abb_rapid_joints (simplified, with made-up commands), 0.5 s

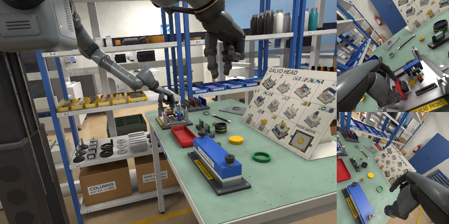R joints 24 91 -38 123 70 -42 22, 534 -300 321, -1 0 -100, 90 43 -1, 23, tips 17 19 124, 26 73 125, 6 44 75, -13 40 67. L joints 7 62 -52 99 4 -40 80, 495 330 73, 0 -1 -100, -98 -18 0, 20, tips 17 -21 124, 26 -71 124, 6 -44 75, -13 -40 67. Torso joints 859. Base. Camera 302 -794 377, 17 95 -28, 98 -20 -8
T_ROB_R: MoveAbsJ [23.8,90.8,-37.9,123.4,69.8,-41.5,22.4], v10, fine, tool0;
T_ROB_R: g_MoveTo 22.8;
T_ROB_R: Set_thumb [16.6,19.0,123.8];
T_ROB_R: Set_index [25.9,73.1,125.0];
T_ROB_R: Set_middle [5.6,43.6,75.0];
T_ROB_R: Set_ring [-13.1,40.3,66.7];
T_ROB_L: MoveAbsJ [6.8,62.2,-52.1,99.4,4.0,-40.2,80.0], v10, fine, tool0;
T_ROB_L: g_MoveTo 19.7;
T_ROB_L: Set_thumb [16.9,-21.1,123.5];
T_ROB_L: Set_index [25.7,-70.5,124.3];
T_ROB_L: Set_middle [5.6,-43.9,75.5];
T_ROB_L: Set_ring [-13.1,-40.2,67.2];
Set_torso [859.3];
Set_base [0.0,0.0,0.0];

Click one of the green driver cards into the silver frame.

T_ROB_R: MoveAbsJ [23.9,90.6,-38.0,123.4,69.6,-41.7,22.5], v10, fine, tool0;
T_ROB_R: g_MoveTo 22.6;
T_ROB_R: Set_thumb [16.6,18.9,123.7];
T_ROB_R: Set_index [26.1,72.9,125.0];
T_ROB_R: Set_middle [5.6,43.3,74.3];
T_ROB_R: Set_ring [-13.2,40.3,66.8];
T_ROB_L: MoveAbsJ [7.1,65.6,-52.1,103.6,5.9,-42.0,80.5], v50, fine, tool0;
T_ROB_L: g_MoveTo 27.7;
T_ROB_L: Set_thumb [16.8,-16.4,123.6];
T_ROB_L: Set_index [25.8,-76.7,125.5];
T_ROB_L: Set_middle [5.6,-44.6,75.0];
T_ROB_L: Set_ring [-13.1,-40.2,67.5];
Set_torso [860.3];
Set_base [0.2,0.0,-0.1];
